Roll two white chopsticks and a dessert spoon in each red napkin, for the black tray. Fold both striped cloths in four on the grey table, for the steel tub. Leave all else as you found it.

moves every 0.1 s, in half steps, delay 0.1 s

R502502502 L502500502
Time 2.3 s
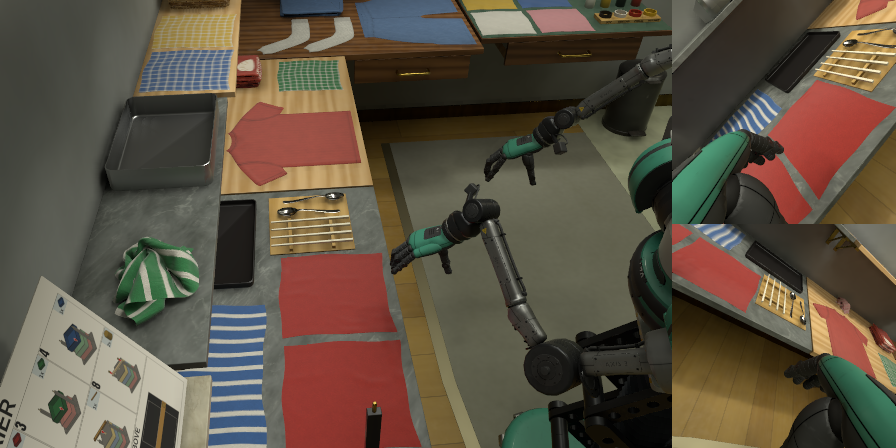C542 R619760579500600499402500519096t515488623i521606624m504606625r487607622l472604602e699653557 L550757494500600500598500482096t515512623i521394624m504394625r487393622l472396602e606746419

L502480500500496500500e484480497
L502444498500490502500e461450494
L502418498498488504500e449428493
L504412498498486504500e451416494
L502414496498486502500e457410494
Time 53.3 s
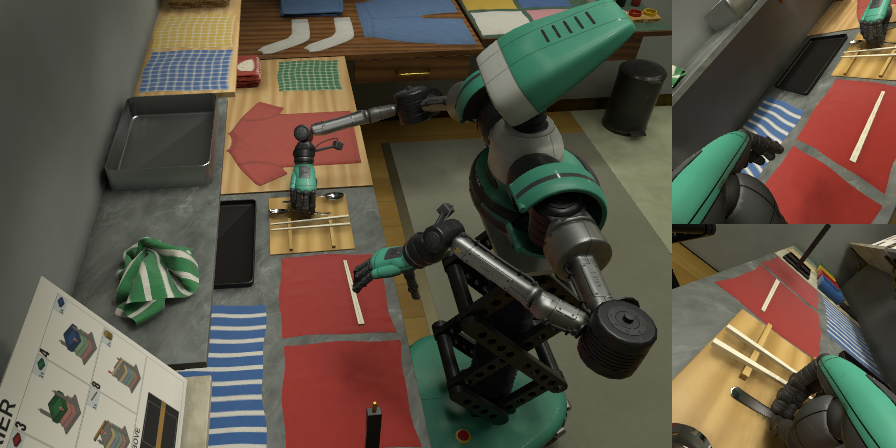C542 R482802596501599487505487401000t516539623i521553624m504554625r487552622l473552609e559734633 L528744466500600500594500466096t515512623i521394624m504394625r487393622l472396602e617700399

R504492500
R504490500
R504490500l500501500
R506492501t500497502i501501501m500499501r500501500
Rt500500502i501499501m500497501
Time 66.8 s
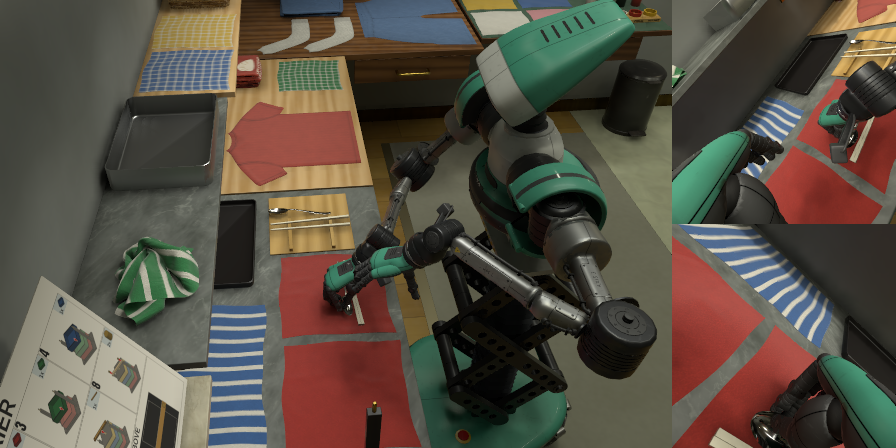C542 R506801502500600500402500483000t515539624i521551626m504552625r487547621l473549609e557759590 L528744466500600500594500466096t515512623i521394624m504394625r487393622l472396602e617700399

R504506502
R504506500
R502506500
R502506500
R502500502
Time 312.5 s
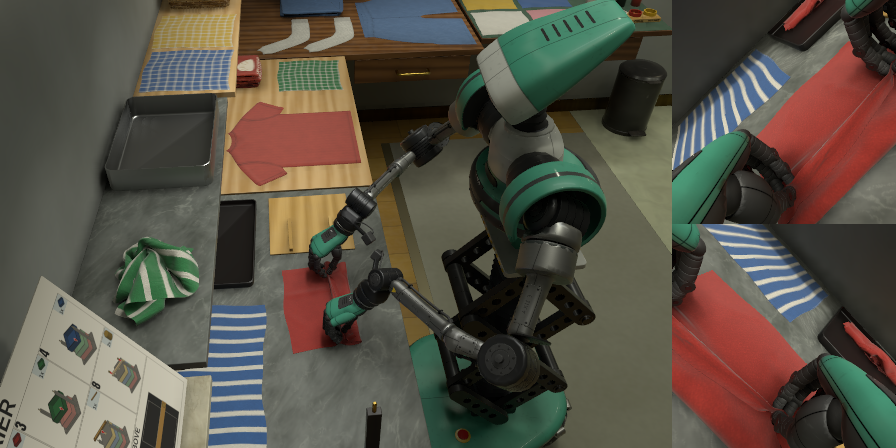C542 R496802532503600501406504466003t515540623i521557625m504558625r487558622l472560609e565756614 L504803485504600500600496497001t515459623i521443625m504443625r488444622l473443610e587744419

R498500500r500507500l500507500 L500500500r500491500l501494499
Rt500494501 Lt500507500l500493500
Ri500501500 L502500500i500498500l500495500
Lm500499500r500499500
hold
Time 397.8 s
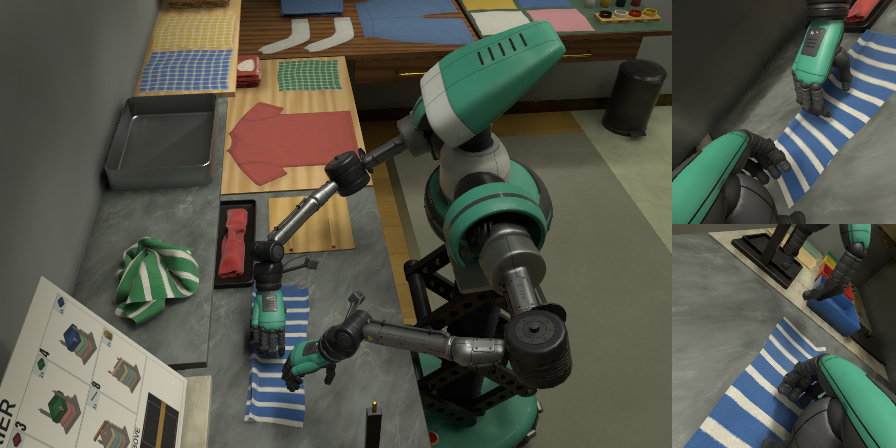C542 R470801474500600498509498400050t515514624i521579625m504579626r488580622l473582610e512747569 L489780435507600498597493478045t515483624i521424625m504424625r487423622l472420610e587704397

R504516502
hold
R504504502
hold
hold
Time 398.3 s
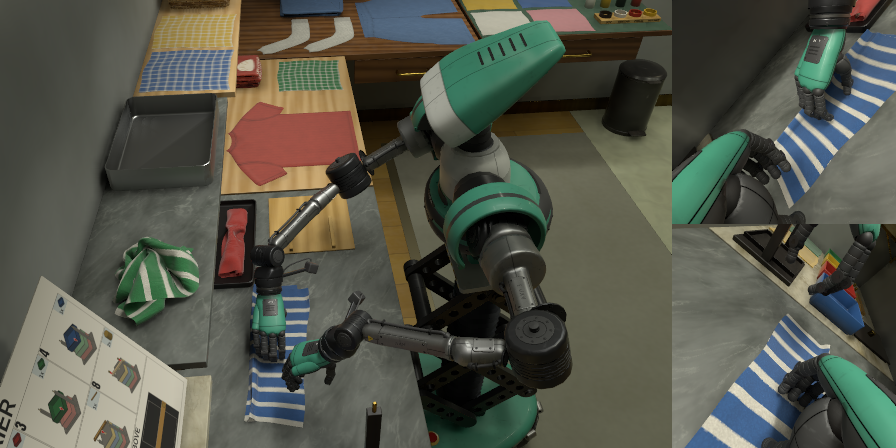C542 R470804473500600498509498400050t515514624i521579625m504579626r488580622l473582610e513748568 L489780435507600498597493478045t515483624i521424625m504424625r487423622l472420610e587704397

hold
hold
R504498504
hold
hold
R504498502
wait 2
R504502502
R504506502
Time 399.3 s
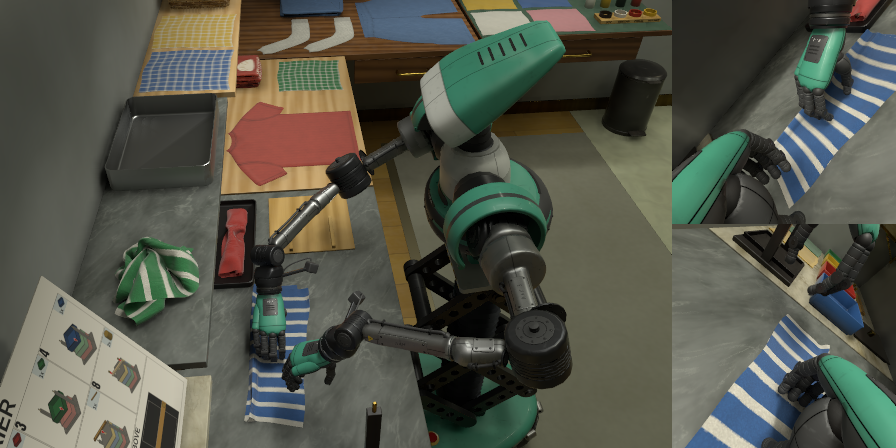C542 R470803473500600498509498400050t515514624i521579625m504579626r488580622l473582610e513748569 L489780435507600498597493478045t515483624i521424625m504424625r487423622l472420610e587704397

R504508502
R504508504
R504510504
R504512504
hold
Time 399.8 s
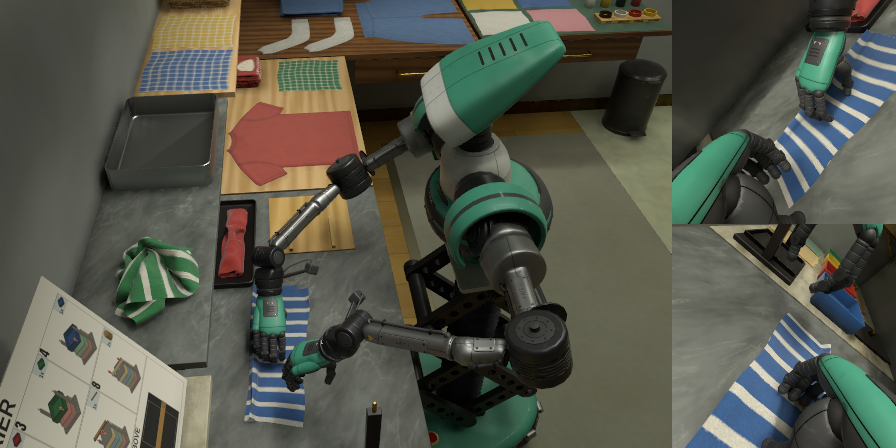C542 R470804473500600498509498400050t515514624i521579625m504579626r488580622l473582610e513748568 L490780435506600498597493478045t515483624i521424625m504424625r487423622l472420610e587704397

hold
hold
Rm500501500
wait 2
Rt500503500i500499500m500499500r500496500l500496500
R503510506t501508500i500496500m500498500r500494500l500494500
R503510508t501513499i500493499m500496499
R503510508t501515498i500492499m500496499
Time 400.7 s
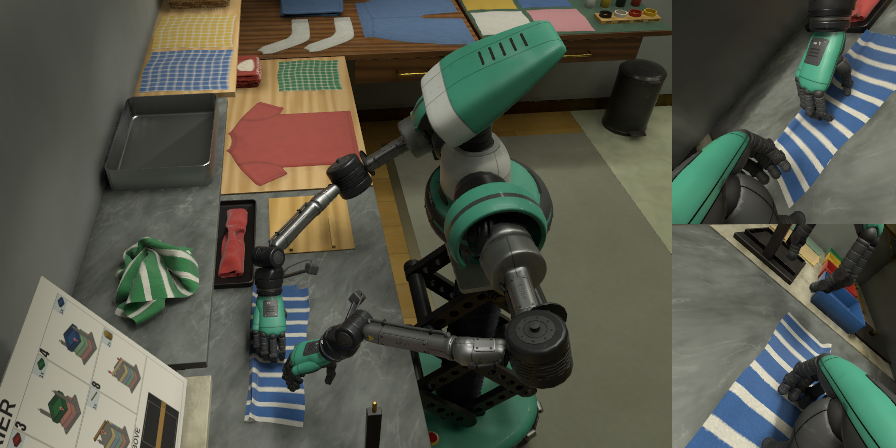C542 R469805473500600499509499400047t515516624i521577626m504578625r488575622l473577610e513748568 L490780435507600498597493478045t515483624i521424625m504424625r487423622l472420610e587704397

R505508508t501514498i500493499m500495499r500497500l500497500
R505508508t501510499i500494500m500495500r500496500l500496500
R505508508t501507499i500495499m500495500r500495500l500495500
R505508508t500503500i500496500m500496500r500495500l500495500
R503510508i500497500m500497500r500495500l500495500
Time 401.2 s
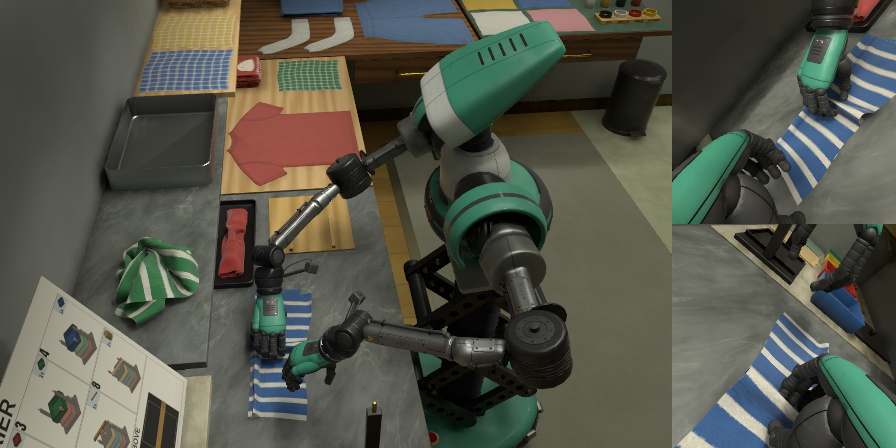C542 R469805474500600498509498400021t516533622i521568624m504570624r488569622l473571610e513749569 L490780435507600498597493478045t515483624i521424625m504424625r487423622l472420610e587704397

R503510508t500498501
R503510510t500499501i500498500m500498501r500497500l500497500
Rt499497501i500499500r500498500
R503512510t500501500i500497500m500497500r500498500l500498499
R503512512r500498500l500498499
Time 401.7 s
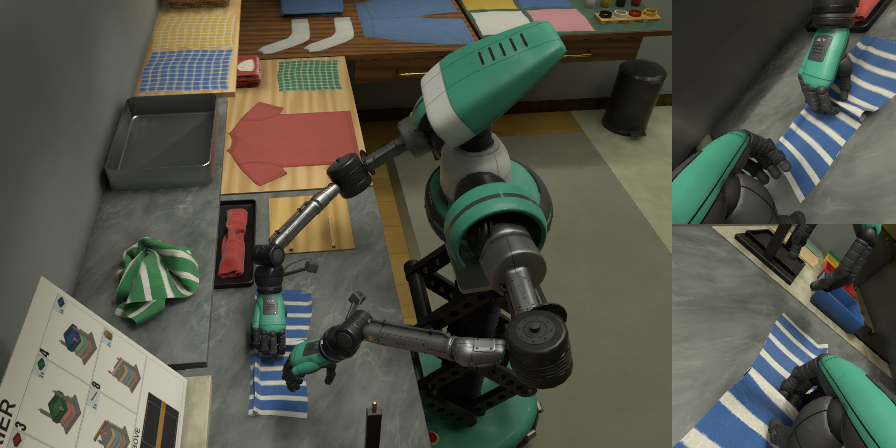C542 R469805475500600497509497400018t516534622i521566624m504568625r488564622l473567610e513749570 L490780435507600498597493478045t515483624i521424625m504424625r487423622l472420610e587704397

Rt500505499i500495499m500497499
R503512512t500505499m500497500r500498500l500498500
Rt500505499i500496499m500497500
R503510510
R503510510t500504499i500496499m500498500r500498500l500499500
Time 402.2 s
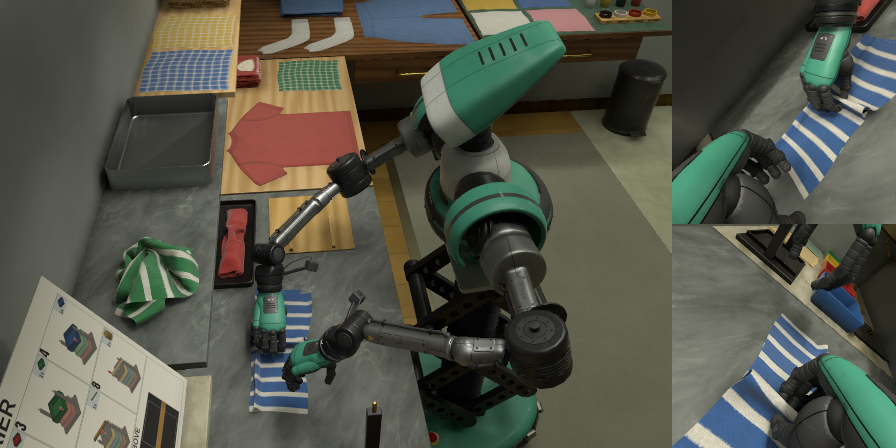C542 R469805476500600497509497400009t516538621i521562624m504563624r488562622l473564609e513749571 L490780435507600498597493478045t515483624i521424625m504424625r487423622l472420610e587704397

R501510510i500496500l500498500
R501510510m500498500
R503510512r500499500
R503512510t500502500i500498500m500499501r500498500l500499500
Rt501503500i500498500m500499501l500499500
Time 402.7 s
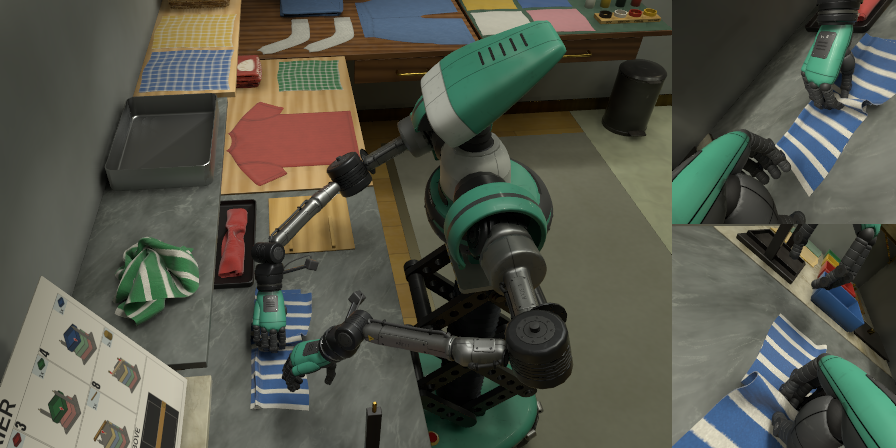C542 R469805477500600497509497400004t516541621i521559624m504561623r488560622l473562609e513749572 L490780435507600498597493478045t515483624i521424625m504424625r487423622l472420610e587704397

Ri500497500l500498500
Rt501503499m500498500r500498500
Rt500503499l500498500
R503512508t500501500r500498500l500498500
Rt500499501i500499500m500500501
Rt500498501
Rt500497502i500500501r500499500
Rt500498501l500499500
Rt500503499i500497499m500499500r500499500
Rt501508497i500494498m500497499r500498500l500498500
hold
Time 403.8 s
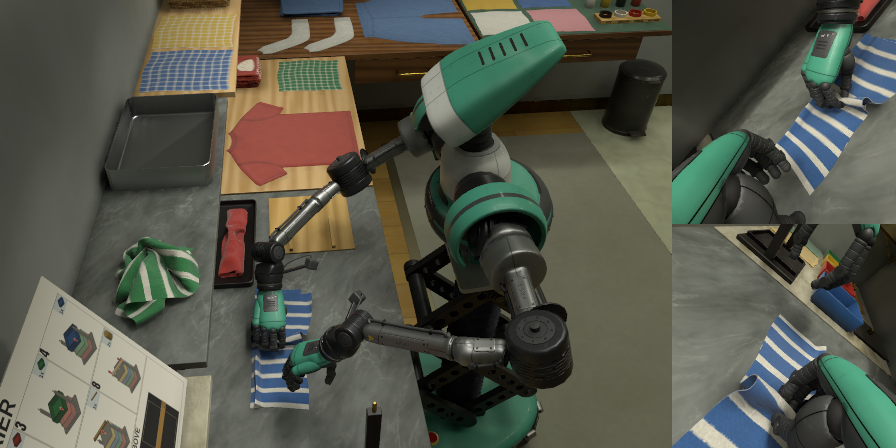C542 R469805477500600497509497400001t516541622i521557624m504558624r488555622l473557609e513749572 L490780435507600498597493478045t515483624i521424625m504424625r487423622l472420610e587704397

hold
hold
R503502506
R503490508
R505480506502500500500t501508497
R504472504m500497499
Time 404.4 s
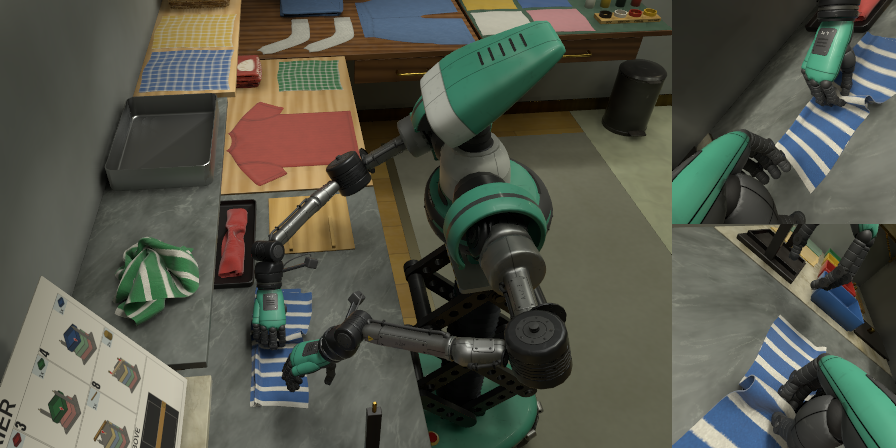C542 R469804478500600498509498400001t516541622i521557624m504558624r488554622l473556609e513749573 L489780435507600498597493478045t515483624i521424625m504424625r487423622l472420610e587704397

R506470503
R504470504
R504472502502500500500
R504476502i499494498
R504484502
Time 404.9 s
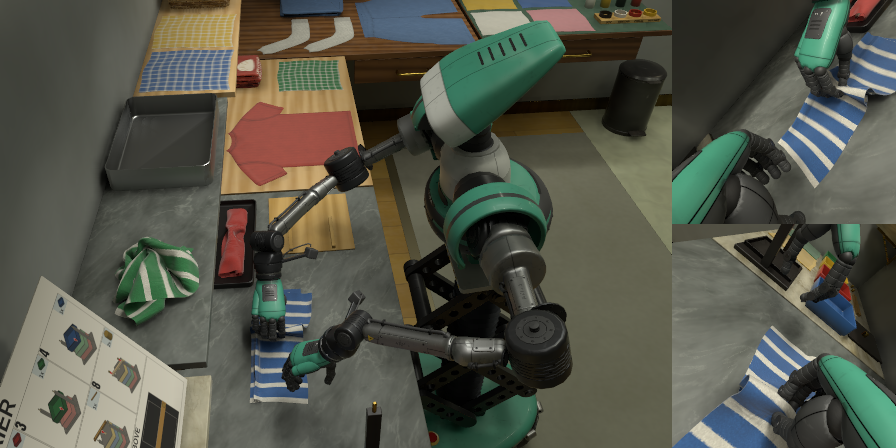C542 R469795478500600499509499400001t516541622i521557624m504557624r488554622l473556609e511746574 L489780435507600498597493478045t515483624i521424625m504424625r487423622l472420610e587704397

hold
R504500502
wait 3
R507482505
R507464507
R507454509498500500500
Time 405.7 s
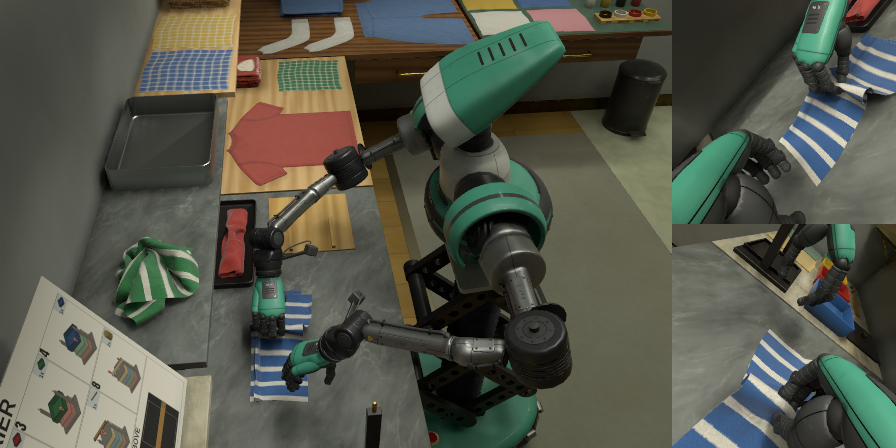C542 R470792479500600499509499400001t516541622i521557624m504557624r488554622l473556609e511745576 L489780435507600498597493478045t515483624i521424625m504424625r487423622l472420610e587704397

R507454509
R507454509
R507456511
R506460518
R504462526e491482513
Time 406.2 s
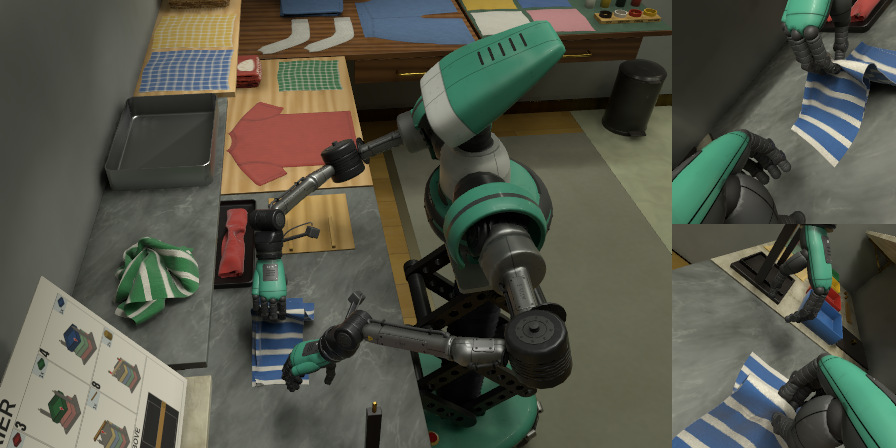C542 R471781481500600499509499400001t516541622i521557624m504557624r488554622l473556609e509743579 L489780435507600498597493478045t515483624i521424625m504424625r487423622l472420610e587704397

R505462530e491482517
R505462530
R505462528
R507464528
R505464530
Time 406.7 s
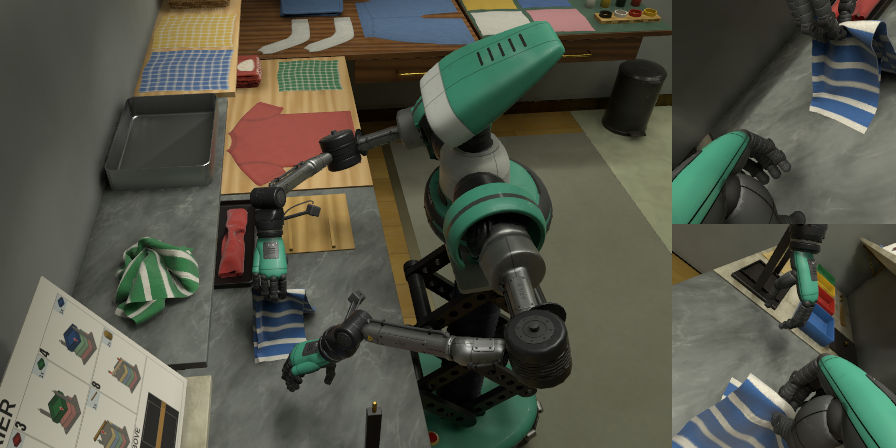C542 R471770489500600499509499400001t516541622i521557624m504557624r488554622l473556609e508738587 L489780435507600498597493478045t515483624i521424625m504424625r487423622l472420610e587704397

R505464530
R505464530
R505464530
R503472534
R503478538
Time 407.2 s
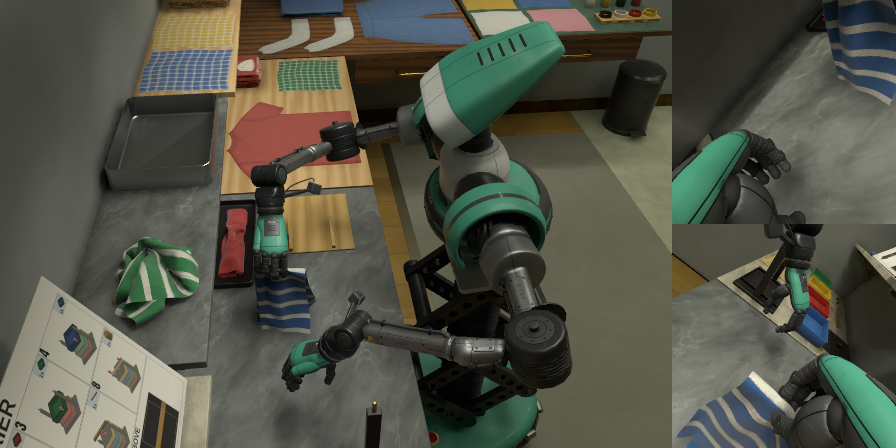C542 R472760496500600499509499400001t516541622i521557624m504557624r488554622l473556609e507736593 L489780435507600498597493478045t515483624i521424625m504424625r487423622l472420610e587704397

R504482540
R504484540
R504484540
R504484540
R504484540500500500500
